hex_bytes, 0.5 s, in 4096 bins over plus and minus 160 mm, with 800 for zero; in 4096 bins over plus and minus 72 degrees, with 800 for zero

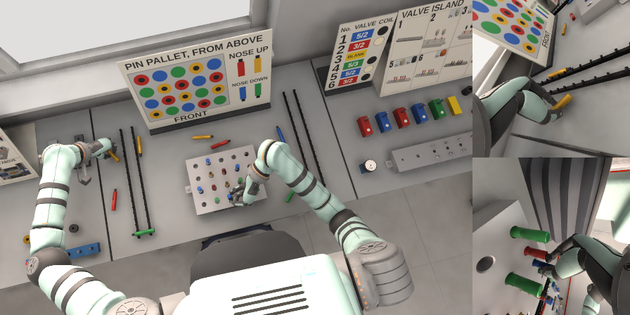R -9 1026 149, -69 73 1, -2 0 -100, 5, tips 13 27 105, 13 52 106, 6 37 57. L -405 1067 298, 0 100 1, -67 0 -75, 3, tips 12 -27 104, 13 -48 105, 5 -37 59. Base. Camera 1088, 0 97 26, 100 0 0

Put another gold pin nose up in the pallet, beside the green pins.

7B57135D582C813828D498007B87F47FE8507F48017F083C99175F67C7F87FB6A2FFF7FF80E8008008008008017FE7DD800800800
